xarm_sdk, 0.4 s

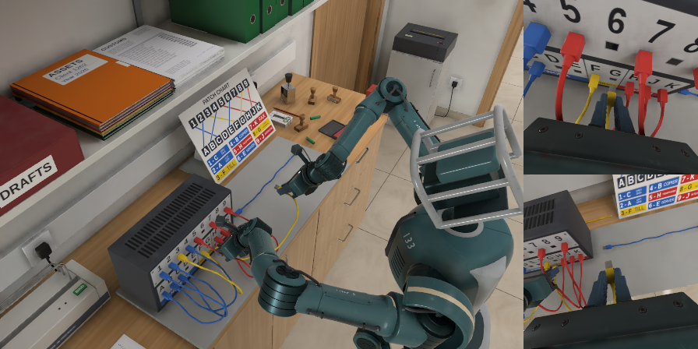R 501 -120 214, 65 -12 -75, -18 -98 1, 14. L 623 74 88, 63 -10 -77, -17 -99 -1, 14. Base. Camera 164 817 1150, 30 -69 -66, -92 -40 0
right.set_servo_cartesian([501.3, -120.3, 213.6, 179.5, -41.7, -10.0])
right.set_gripper_position(106)
left.set_servo_cartesian([623.4, 74.0, 87.7, -179.5, -40.0, -10.0])
left.set_gripper_position(106)
base.move(0.0, 0.0, 0.0)

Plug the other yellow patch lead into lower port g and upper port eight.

right.set_servo_cartesian([501.2, -120.1, 213.6, 179.5, -41.6, -9.9])
right.set_gripper_position(4)
left.set_servo_cartesian([626.8, 73.7, 87.9, -179.5, -40.0, -10.1])
left.set_gripper_position(0)
